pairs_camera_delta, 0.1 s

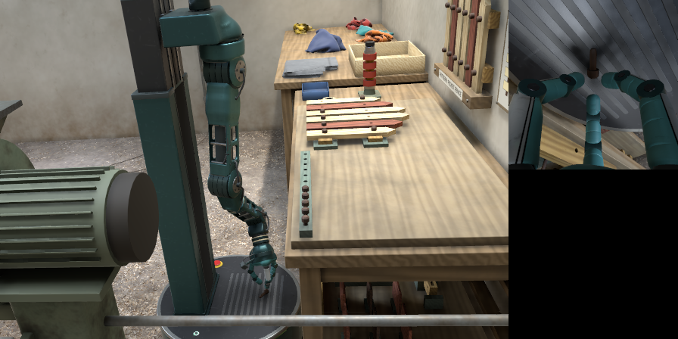R 40 404 1757, 9 91 41, -24 -38 89, 24, tips 0 -21 152, 17 10 152, -17 10 152. Base. Camera 1401, -9 -91 -42

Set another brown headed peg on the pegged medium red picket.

position x=+1 y=+14 z=+6 rotation rx=+0.0 ry=+0.1 rz=+0.0 grip=+3 thumb thumb_x=+0 thumb_y=-1 thumb_z=+0 index index_x=+1 index_y=+1 index_z=+1 middle middle_x=-2 middle_y=+1 middle_z=+0 | base forward=+0 left=+0 turn_left=+0.0
